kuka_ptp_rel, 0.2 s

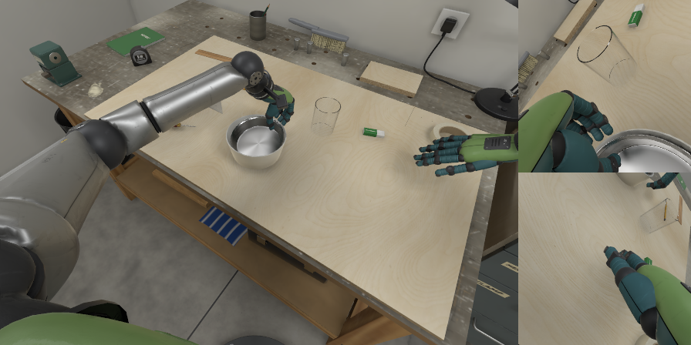R joints 66 36 -59 60 90 -75 -74, 664 -252 933, 15 -13 -98, 7 99 -12, 28, tips 55 104 74, 27 143 97, 5 151 105, -17 145 98, -40 122 85. L joints 57 38 -55 79 58 -63 3, 665 223 923, -2 7 -100, -88 47 5, 24, tips 15 -28 124, 21 -67 125, 4 -67 125, -13 -67 121, -28 -70 110. Camera 118 31 1444, 55 25 -79, 41 -91 0

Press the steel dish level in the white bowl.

R: GRIP(28.0)
L: PTP_REL {A1 -0.93, A2 0.42, A3 -0.06, A4 0.53, A5 -0.33, A6 0.71, A7 0.20}
L: GRIP(25.0)
L: SET_thumb({thumb_x 0.2, thumb_y 1.0, thumb_z 0.1})
